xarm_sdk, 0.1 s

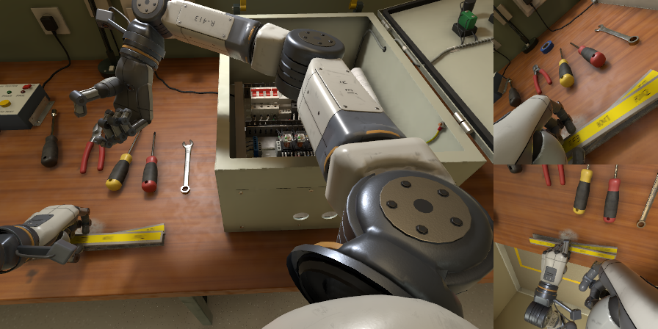R 478 -104 985, -24 97 -1, -1 -1 -100, 28, tips 16 17 107, 16 77 108, 6 44 74, -10 40 66, -21 39 60. L 478 11 758, -2 -3 -100, -70 71 -1, 11, tips 17 -28 107, 18 -64 108, 6 -45 62, -10 -42 56, -22 -42 50. Camera 91 -55 1281, 42 -45 -79, -74 -68 0
right.set_servo_cartesian([477.5, -103.9, 985.3, -90.4, 0.5, 13.6])
right.set_gripper_position(252)
right.move_thumb(16.5, 16.8, 106.6)
right.move_index(16.0, 77.1, 107.6)
right.move_middle(6.2, 43.5, 73.9)
right.move_ring(-9.7, 40.0, 65.8)
right.move_little(-21.4, 39.3, 59.8)
left.set_servo_cartesian([477.6, 11.0, 758.2, -179.6, -1.7, -135.3])
left.set_gripper_position(101)
left.move_thumb(17.4, -28.3, 106.9)
left.move_index(17.6, -63.9, 107.7)
left.move_middle(6.4, -45.5, 62.4)
left.move_ring(-10.0, -42.0, 56.1)
left.move_little(-21.8, -41.9, 50.5)

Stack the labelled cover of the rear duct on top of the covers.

right.set_gripper_position(249)
right.move_thumb(16.4, 16.6, 106.5)
right.move_index(15.7, 76.8, 107.6)
right.move_middle(6.3, 43.7, 74.0)
right.move_ring(-9.8, 40.0, 65.7)
right.move_little(-21.0, 39.1, 59.1)
left.set_servo_cartesian([477.4, 10.8, 754.8, -179.5, -2.9, -135.4])
left.set_gripper_position(0)
left.move_thumb(17.6, -35.0, 103.9)
left.move_index(18.8, -56.1, 105.1)
left.move_middle(6.5, -44.7, 63.2)
left.move_ring(-10.4, -41.5, 56.8)
left.move_little(-21.4, -41.9, 50.4)
